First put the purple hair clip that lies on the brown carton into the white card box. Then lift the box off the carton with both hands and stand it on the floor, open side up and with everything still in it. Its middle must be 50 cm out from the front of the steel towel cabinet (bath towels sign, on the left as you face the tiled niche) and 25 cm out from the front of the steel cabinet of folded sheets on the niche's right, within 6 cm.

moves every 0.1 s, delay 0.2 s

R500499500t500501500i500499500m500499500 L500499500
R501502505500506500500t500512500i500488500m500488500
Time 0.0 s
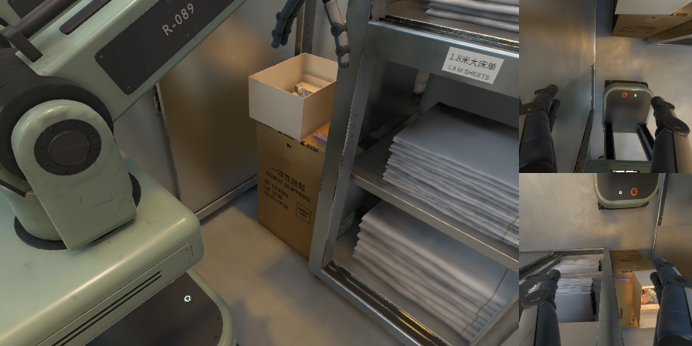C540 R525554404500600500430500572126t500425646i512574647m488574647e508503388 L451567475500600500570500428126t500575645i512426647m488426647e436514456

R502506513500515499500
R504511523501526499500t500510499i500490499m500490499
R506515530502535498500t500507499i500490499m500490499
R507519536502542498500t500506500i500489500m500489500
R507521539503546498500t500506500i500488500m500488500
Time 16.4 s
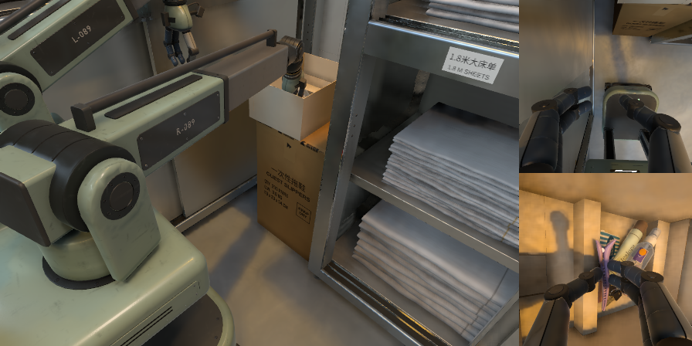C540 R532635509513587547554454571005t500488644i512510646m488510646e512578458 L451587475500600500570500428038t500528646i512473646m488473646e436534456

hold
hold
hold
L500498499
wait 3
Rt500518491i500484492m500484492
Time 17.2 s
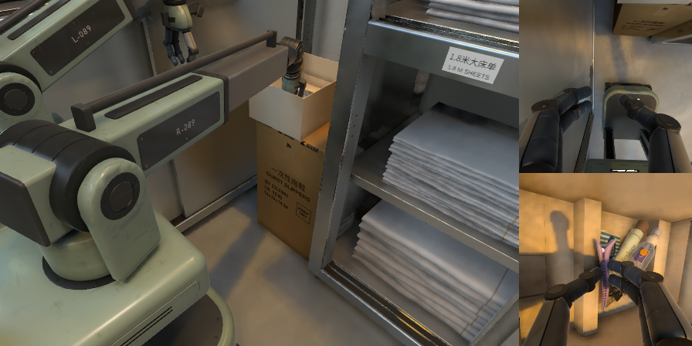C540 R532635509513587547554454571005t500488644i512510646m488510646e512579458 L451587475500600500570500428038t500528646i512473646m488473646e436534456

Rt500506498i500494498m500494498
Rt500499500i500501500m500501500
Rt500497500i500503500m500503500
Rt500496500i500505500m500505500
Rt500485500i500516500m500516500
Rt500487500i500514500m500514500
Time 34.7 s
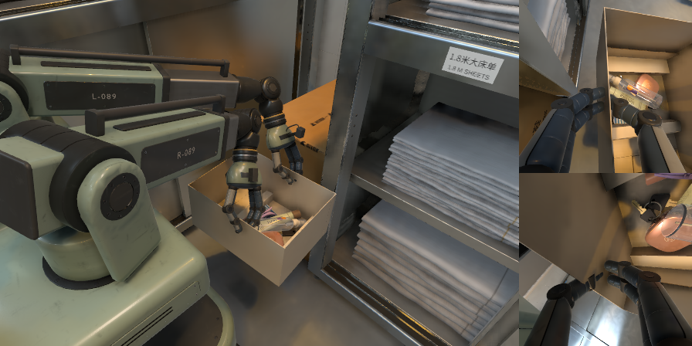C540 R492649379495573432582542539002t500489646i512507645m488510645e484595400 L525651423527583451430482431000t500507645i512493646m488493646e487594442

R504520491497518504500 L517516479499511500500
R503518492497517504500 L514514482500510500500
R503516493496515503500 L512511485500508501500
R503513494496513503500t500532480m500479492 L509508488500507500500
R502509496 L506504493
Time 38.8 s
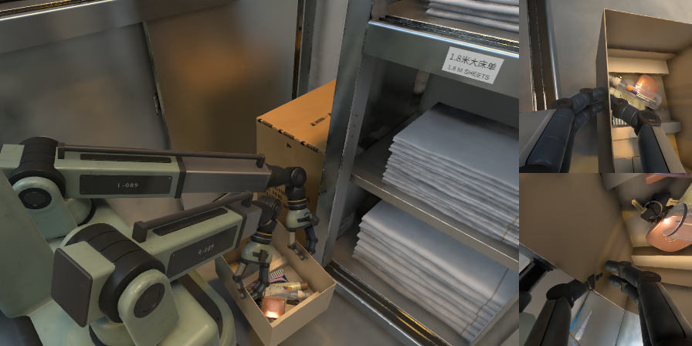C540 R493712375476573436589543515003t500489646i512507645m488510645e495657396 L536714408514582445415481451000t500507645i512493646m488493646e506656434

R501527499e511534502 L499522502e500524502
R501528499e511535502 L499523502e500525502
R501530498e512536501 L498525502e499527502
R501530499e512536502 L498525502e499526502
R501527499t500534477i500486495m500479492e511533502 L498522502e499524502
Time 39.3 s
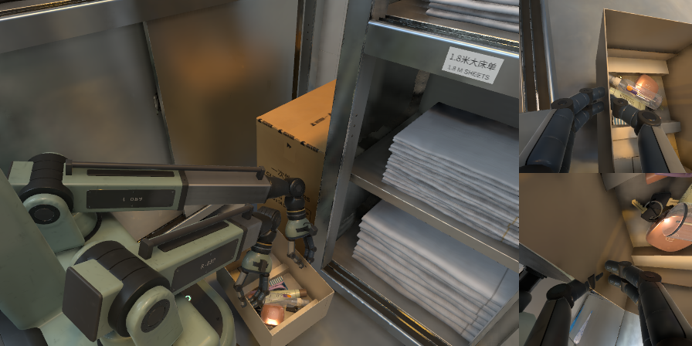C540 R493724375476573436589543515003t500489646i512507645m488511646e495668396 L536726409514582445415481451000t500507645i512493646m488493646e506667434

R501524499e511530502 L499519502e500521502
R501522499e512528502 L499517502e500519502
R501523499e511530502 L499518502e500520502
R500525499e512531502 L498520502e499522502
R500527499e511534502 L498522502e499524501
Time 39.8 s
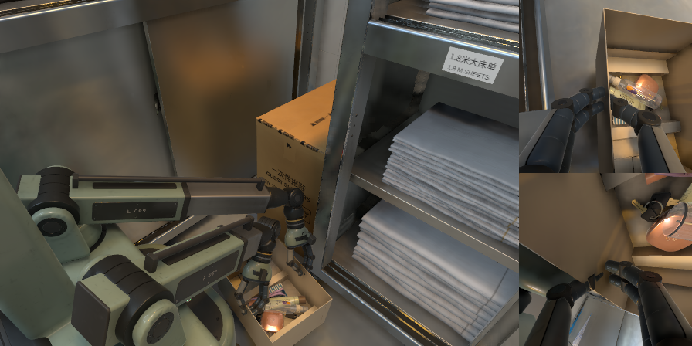C540 R493734375476573436589543515003t500489646i512507645m488511646e495679396 L536736409514582445415481451000t500507645i512493646m488493646e506678434

R500527499e511534502 L498522502e499524501
R501525499e511532502 L499520502e500523502
R501521499i500487495e512529502 L499517502e499519501
R501517499e512524502 L499512502e500514502
R501512499 L499507502
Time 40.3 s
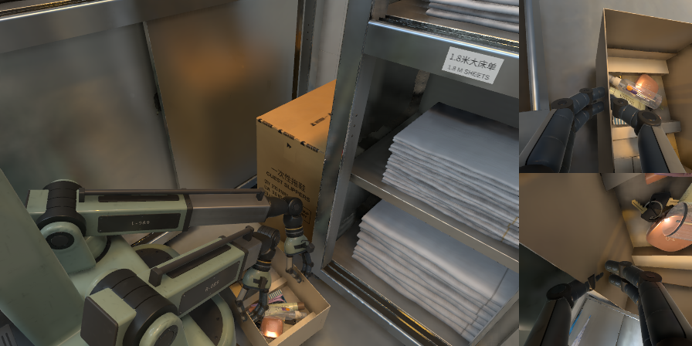C540 R493744375476573436589543515003t500489646i512507645m488511646e495689396 L536746409514582445415481451000t500507645i512493646m488493646e505688434

hold
hold
hold
Ri500488496
hold
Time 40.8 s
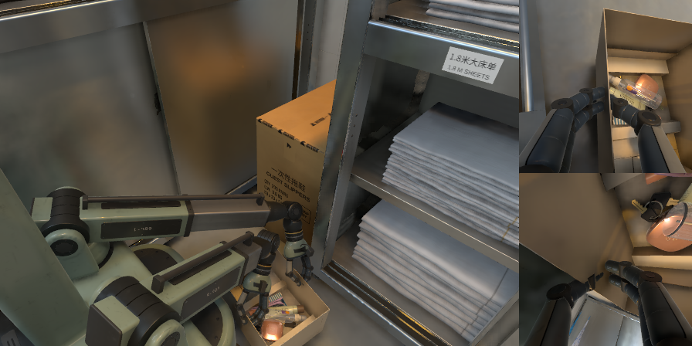C540 R493749375476573436589543515003t500489646i512507645m488511646e495693396 L536750409514582445415481451000t500507645i512493646m488493646e506692434

hold
R501507499 L498502502
R501512499 L498507502
R501514499 L498510502
R501513499 L499508501
R501511499 L499507501
R501511499 L499507501
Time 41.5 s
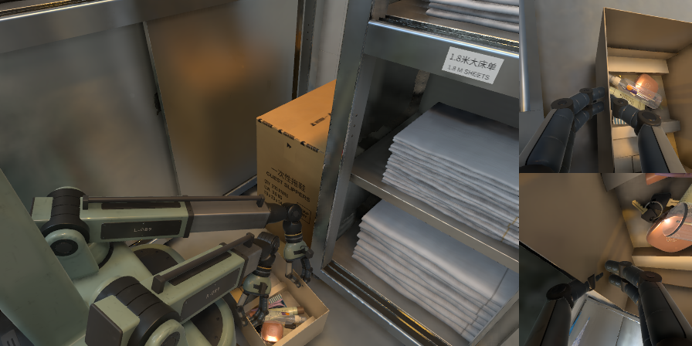C540 R493751375476573436589543515003t500489646i512507645m488511646e495695396 L536752409514582445415481451000t500507645i512493646m488493646e506694434

hold
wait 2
R502504499
hold
hold
R502502499499506504500t500519490i500494498m500489496 L499502501t500486493i500511495m500510496
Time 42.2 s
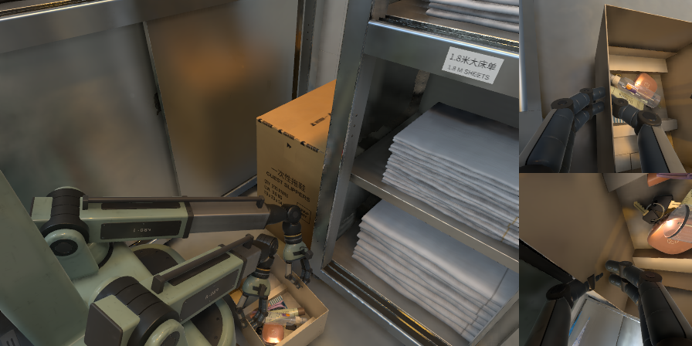C540 R493753375477572435590542515004t500489646i512508645m488512647e494697396 L536754409514582445415482451000t500507645i512493646m488493646e505695434

R503500500500505502500t500501500i500499500m500499500 L499500501t500499500i500501500m500501500
Rt500498500i500502500m500502500 Lt500502500i500498500m500498500
R502498500t500497499i500505500m500505500 L499498501t500504500i500496500m500496500
R502491500500504501500t500494499i500510501m500509501 L498490503t500511500i500490500m500490500
R502481501502503499500t500494498i500509501m500509500 L497479505t500516500i500484500m500483500
R503470501503502497500t500495499m500504500 L494468509t500512500i500487500m500488500
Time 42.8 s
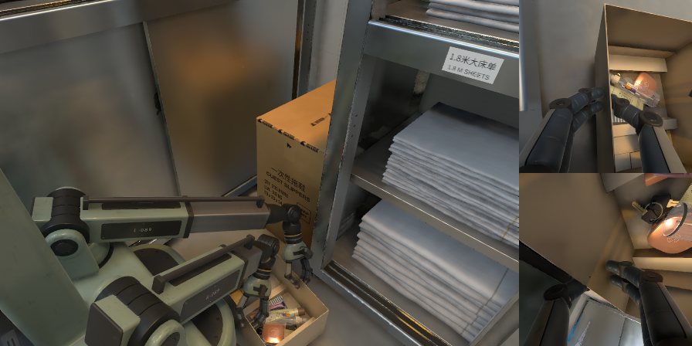C540 R494753374475573436590542513010t500484646i512509645m488513646e495697396 L536754409514582445415481451002t500510646i512490646m488490646e505695434

R503464500504501496500t500498500i500503501 L490461511i500493500m500494500
R506462498504500495500t500501500m500499500 L486457513i500499500
R509462498503500495500i500501500 L484456513
R512465498503500495500i500501500m500499500 L481458512
R515468498503500496500t500501500 L480462511
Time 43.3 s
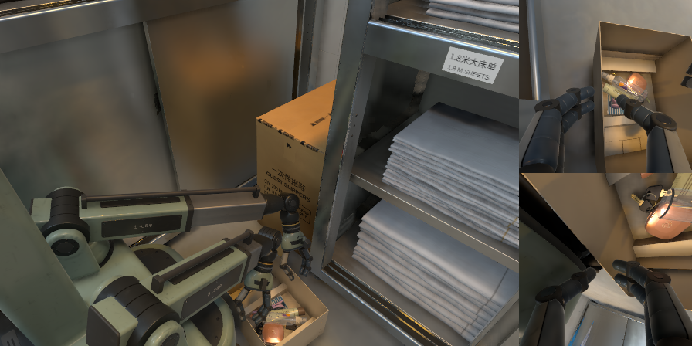C540 R495744375476576439592538512024t500478645i512518646m488520646e495686393 L533744412514582445415481451031t500524646i512477646m488477646e502685437

R516473498502500496500 L480468509t500499500
R515478499502500497500 L482474507
R511486500 L487483504
hold
R502497500
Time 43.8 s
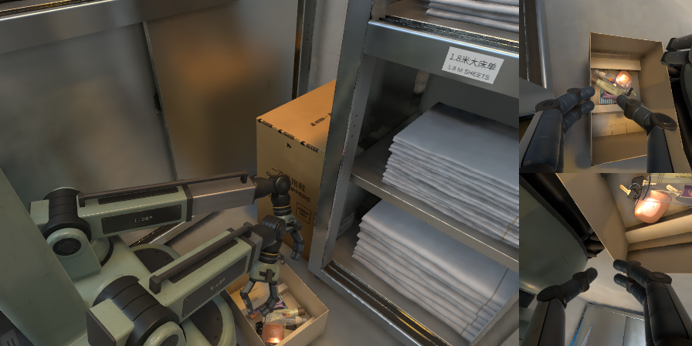C540 R501730374481580443594531513022t500480645i512519646m488519646e497674390 L525727416514582445415481451030t500524646i512477646m488477646e494672440

hold
hold
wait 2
R500500500 L500501500
hold
hold
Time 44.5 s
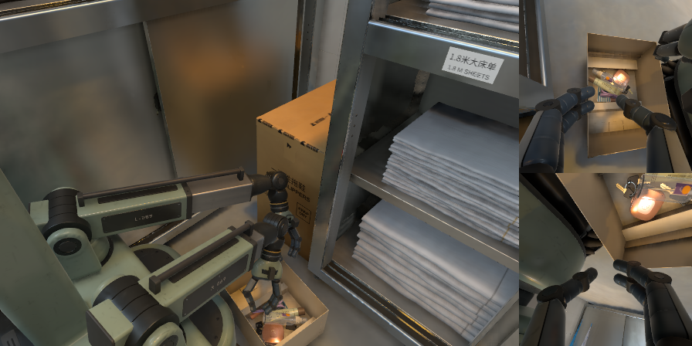C540 R502729374482580443594531514022t500480645i512519646m488519646e498673390 L523725417513582445415481451029t500524646i512477646m488477646e493671440

R500500500
hold
hold
hold
hold
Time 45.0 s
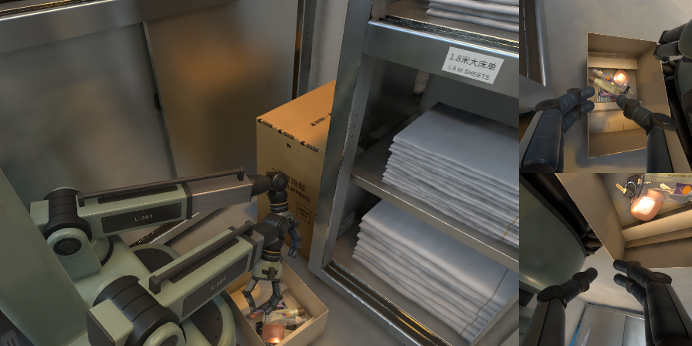C540 R502729374482580443594531514022t500480645i512519646m488519646e498673390 L523725417513582445415481451029t500524646i512477646m488477646e493671440

hold
hold
hold
hold
hold
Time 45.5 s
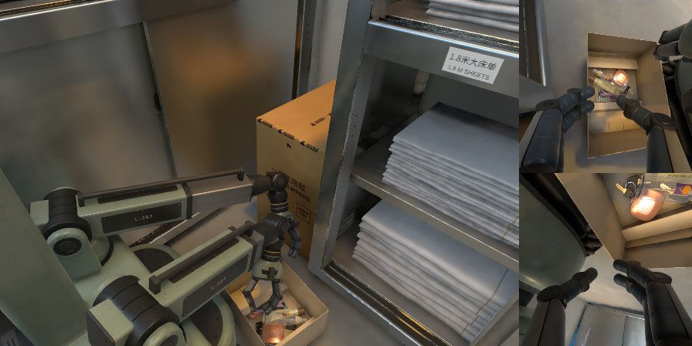C540 R502729374482580443594531514022t500480645i512519646m488519646e498673390 L523725417513582445415481451029t500524646i512477646m488477646e493671440

done
